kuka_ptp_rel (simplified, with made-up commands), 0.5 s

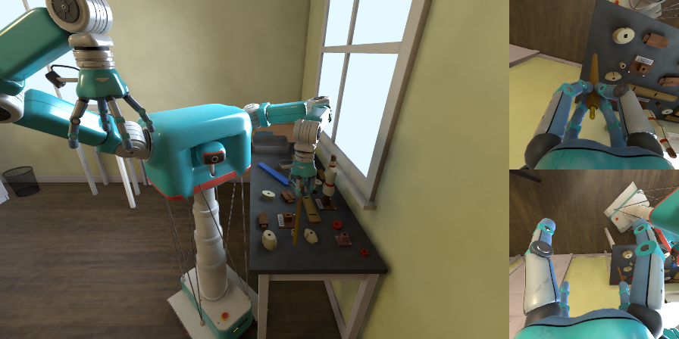R joints 145 89 -101 101 -47 115 134, 308 -357 599, 0 0 -100, 0 100 0, 126, tips 0 -73 123, 72 0 123, 0 72 123, -72 0 123. L joints 97 42 -79 92 -78 88 -92, 465 107 330, 1 1 -100, -95 -31 -1, 7, tips 0 10 123, 11 0 123, 0 -10 123, -9 0 122. Torso joints 523. Base. Camera 841 -462 754, -65 61 -45, 68 73 1

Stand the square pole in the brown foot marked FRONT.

R: PTP_REL {A1 -0.08, A2 -0.13, A3 -0.02, A4 0.05, A5 0.00, A6 -0.17, A7 0.07}
L: PTP_REL {A1 0.01, A2 0.03, A3 0.04, A4 0.09, A5 0.03, A6 0.00, A7 0.07}
L: GRIP(0.0)
L: SET_middle({middle_x 0.0, middle_y 1.0, middle_z -0.1})
L: SET_ring({ring_x -1.7, ring_y 0.0, ring_z 1.4})
SET_base({forward -3.8, left -3.9, turn_left 4.22})
